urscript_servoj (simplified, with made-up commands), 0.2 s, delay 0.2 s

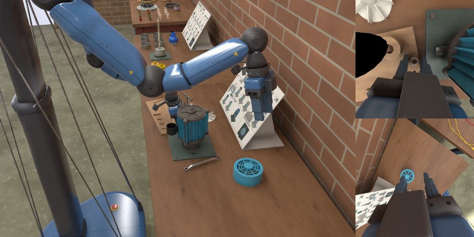R joints 8 36 83 -10 -107 36, 652 -334 366, 17 -19 -97, -74 -67 0, 46. L joints -13 1 73 0 -59 0, 461 130 28, 25 -6 -97, -21 -98 0, 33. Torso joints 829. Base. Camera 284 -1138 906, 11 83 -55, 99 -14 -2
right: servoj([0.1390, 0.6276, 1.4451, -0.1776, -1.8682, 0.6254])
right: rq_move(129)
left: servoj([-0.2205, 0.0096, 1.2700, 0.0019, -1.0224, 0.0073])
left: rq_move(164)
set_torso([0.829])
set_base([0.000, 0.000, 0.0000])

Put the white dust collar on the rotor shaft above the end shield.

left: servoj([-0.2215, 0.0088, 1.2710, 0.0015, -1.0230, 0.0085])
left: rq_move(202)
set_base([0.000, 0.000, -0.0001])
